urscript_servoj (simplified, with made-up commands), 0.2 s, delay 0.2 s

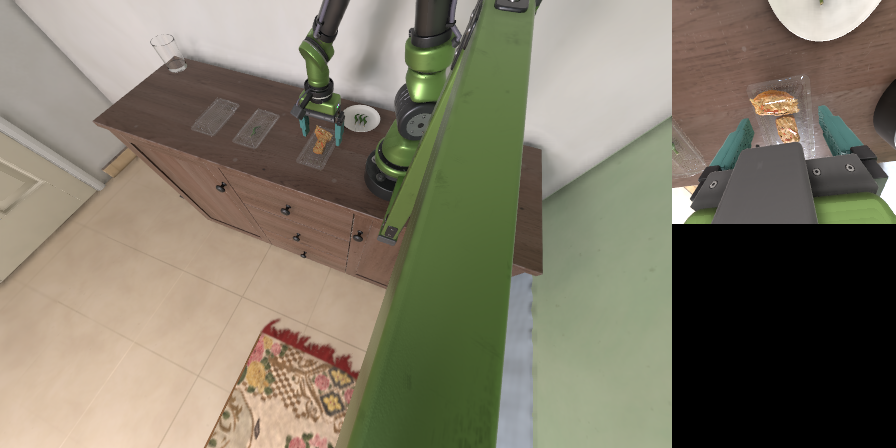R joints -20 7 -30 144 -2 34 66, 235 -34 46, 0 0 -100, -100 0 0, 94. Camera 3 442 525, 16 -41 -90, -93 -37 0
servoj([-0.3547, 0.1256, -0.5159, 2.5210, -0.0269, 0.5971, 1.1478])
rq_move(0)

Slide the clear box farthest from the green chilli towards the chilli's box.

servoj([-0.3056, 0.2117, -0.4734, 2.5352, 0.1093, 0.4943, 1.0705])
